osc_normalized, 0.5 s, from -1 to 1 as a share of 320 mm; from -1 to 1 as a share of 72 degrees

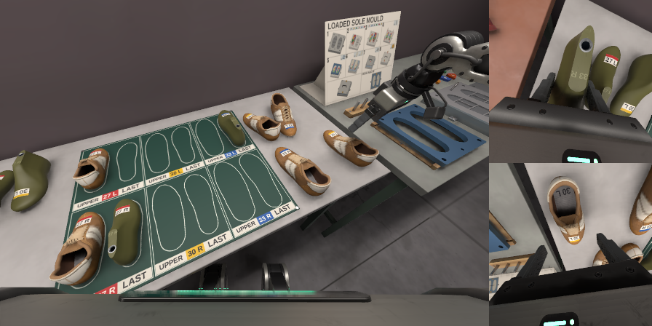R 518 -370 125, 21 11 -97, -48 88 -1, 96. L 261 783 76, 36 25 -90, 56 -83 -1, 57. Base. Head 0 53. Camera 115 1 446, 61 0 -80, 0 -100 0

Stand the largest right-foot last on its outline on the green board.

[0.000, 0.000, 0.000, 0.000, 0.000, 0.000, -0.74, 0.059, -0.371, 0.115, -0.004, -0.003, -0.361, 0.15, 0.000, 0.000, 0.000, 0.000, 0.000]
